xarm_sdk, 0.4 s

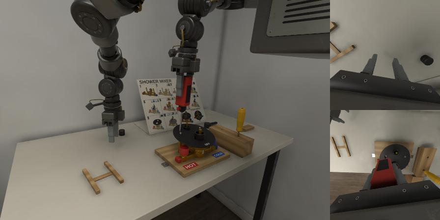R 415 90 267, 4 1 -100, 27 -96 0, 42. L 595 297 61, 0 -1 -100, 81 -59 1, 44. Base. Camera -73 506 386, 79 -54 -29, -56 -83 4
right.set_servo_cartesian([415.1, 90.1, 267.0, -180.0, -2.1, 15.4])
right.set_gripper_position(323)
left.set_servo_cartesian([594.8, 296.6, 61.2, 179.7, 0.2, 53.7])
left.set_gripper_position(340)
base.move(0.0, 0.0, 0.0)

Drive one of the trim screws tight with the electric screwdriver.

right.set_servo_cartesian([414.0, 90.4, 267.8, -179.8, -2.1, 15.4])
right.set_gripper_position(244)
left.set_servo_cartesian([594.5, 296.5, 61.4, 179.7, 0.1, 53.7])
base.move(-0.1, 0.0, 0.0)
